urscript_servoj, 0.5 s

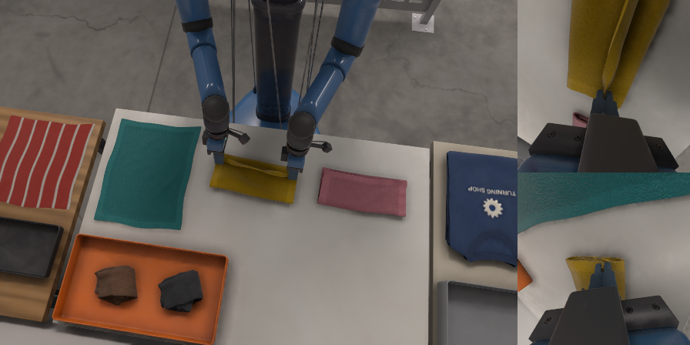R joints -21 -16 116 -7 -82 111, 392 -123 874, 33 0 -94, -94 0 -33, 4. L joints -20 -13 114 -7 -82 -70, 411 123 874, 34 0 -94, -94 -1 -34, 4. Torso joints 762. Base. Camera 800 85 2039, -31 -6 -95, -15 99 -1
servoj([-0.3721, -0.2778, 2.0187, -0.1208, -1.4255, 1.9397]) # right
rq_move(244) # right
servoj([-0.3480, -0.2307, 1.9813, -0.1157, -1.4268, -1.2174]) # left
rq_move(244) # left
set_torso([0.762])
set_base([0.000, 0.000, 0.0000])

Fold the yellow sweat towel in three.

servoj([-0.3795, -0.2960, 2.0139, -0.1262, -1.3983, 1.9502]) # right
rq_move(201) # right
servoj([-0.3551, -0.2501, 1.9782, -0.1206, -1.3966, -1.2077]) # left
rq_move(200) # left
set_base([0.000, 0.000, -0.0001])
